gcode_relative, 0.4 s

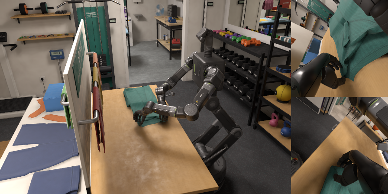R 363 119 831, 0 -2 -100, -3 100 -2, 30, tips 15 24 124, 21 69 126, 4 70 125, -12 70 121, -28 72 109. L 572 148 832, 32 2 -95, -25 97 -6, 30, tips 15 -24 124, 21 -69 125, 4 -70 125, -12 -70 121, -28 -72 109. Base. Camera 679 1729 1837, -9 -89 -44, -99 12 -3

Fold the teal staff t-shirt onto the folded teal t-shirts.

T1 G91 G1 X-0.9 Y-2.5 Z-14.5 A-0.9 B-0.3 C0.0 S30.0
T2 G91 G1 X-0.6 Y-1.8 Z-14.5 A-0.7 B0.1 C0.0 S29.7
